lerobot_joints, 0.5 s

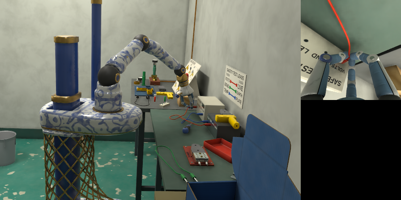R joints -74 57 -32 79 22 35 -71, 465 478 42, 35 9 -93, -39 92 -6, 0, tips 0 -12 144, 6 2 141, -3 5 143. Torso joints 527. Base. Camera 517 -1493 573, -15 96 -25, 98 17 5
{"j1.pos": -74.5, "j2.pos": 57.3, "j3.pos": -32.4, "j4.pos": 78.7, "j5.pos": 21.6, "j6.pos": 34.8, "j7.pos": -70.8, "grip.pos": 0, "thumb_x.pos": 0.0, "thumb_y.pos": -12.4, "thumb_z.pos": 144.0, "index_x.pos": 5.9, "index_y.pos": 2.2, "index_z.pos": 140.9, "middle_x.pos": -3.3, "middle_y.pos": 4.9, "middle_z.pos": 143.3, "t1.pos": 527.4, "forward.pos": 0.0, "left.pos": 0.0, "turn_left.pos": 0.0}

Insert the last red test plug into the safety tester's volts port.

{"j1.pos": -72.1, "j2.pos": 59.4, "j3.pos": -32.2, "j4.pos": 74.0, "j5.pos": 21.2, "j6.pos": 36.3, "j7.pos": -71.0, "grip.pos": 11, "thumb_x.pos": 0.0, "thumb_y.pos": 7.5, "thumb_z.pos": 130.9, "index_x.pos": -15.1, "index_y.pos": -8.9, "index_z.pos": 124.8, "middle_x.pos": 19.7, "middle_y.pos": -11.1, "middle_z.pos": 121.3, "t1.pos": 527.5, "forward.pos": -0.1, "left.pos": 0.0, "turn_left.pos": 0.0}
